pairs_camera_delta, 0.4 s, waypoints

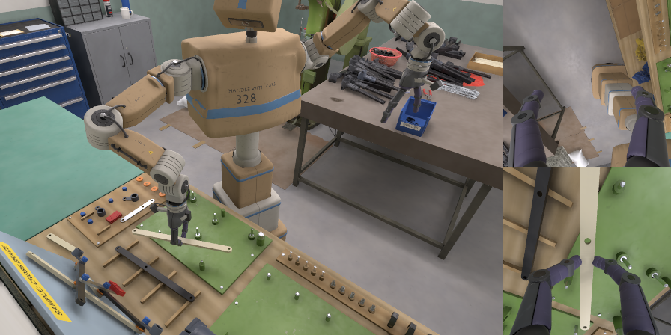R -229 234 1030, -5 80 60, 22 -58 78, 12, tips 0 -15 145, 0 14 146. L 477 -172 1005, -3 79 62, -87 28 -40, 126, tips 0 75 146, 0 -74 147. Base. Camera 900, 3 -79 -61

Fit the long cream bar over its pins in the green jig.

R: position x=+61 y=-35 z=+49 rotation rx=+0.9 ry=-8.9 rz=-6.7 grip=-12 thumb thumb_x=+0 thumb_y=+38 thumb_z=-26 index index_x=+0 index_y=-51 index_z=-43 | L: position x=+1 y=+0 z=+0 rotation rx=-0.1 ry=+0.0 rz=+0.0
